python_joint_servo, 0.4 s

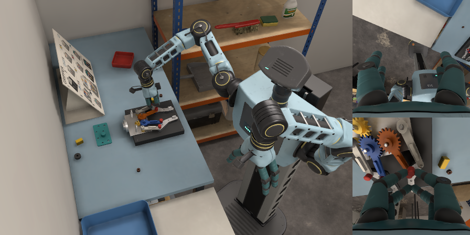R joints 60 120 -80 113 -76 79 -64, 221 -525 94, -16 12 -98, -57 -82 -1, 11, tips 18 -13 130, 19 14 130, -19 7 128, -19 -6 128. L joints 162 15 -136 59 -26 115 -60, 411 166 533, 0 0 -100, 0 -100 0, 112, tips 19 66 131, 19 -66 131, -19 -66 131, -19 66 131. Torso joints 714. Base. Camera 927 424 1375, -43 -48 -76, -76 65 2
right.servo_j([1.043, 2.096, -1.390, 1.970, -1.331, 1.386, -1.124])
right.gripper.move(0.011)
right.move_thumb(0.018, -0.013, 0.130)
right.move_index(0.019, 0.014, 0.130)
right.move_middle(-0.019, 0.007, 0.128)
right.move_ring(-0.019, -0.006, 0.128)
left.servo_j([2.821, 0.265, -2.366, 1.038, -0.453, 2.006, -1.051])
left.gripper.move(0.112)
left.move_thumb(0.019, 0.066, 0.131)
left.move_index(0.019, -0.066, 0.131)
left.move_middle(-0.019, -0.066, 0.131)
left.move_ring(-0.019, 0.066, 0.131)
torso.move(0.714)
base.move(0.000, 0.000, 0.000)

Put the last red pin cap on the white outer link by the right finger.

right.servo_j([1.032, 2.124, -1.424, 1.944, -1.354, 1.366, -1.272])
right.gripper.move(0.000)
right.move_thumb(0.018, -0.006, 0.127)
right.move_index(0.019, 0.002, 0.125)
right.move_middle(-0.019, 0.003, 0.126)
right.move_ring(-0.019, -0.001, 0.126)
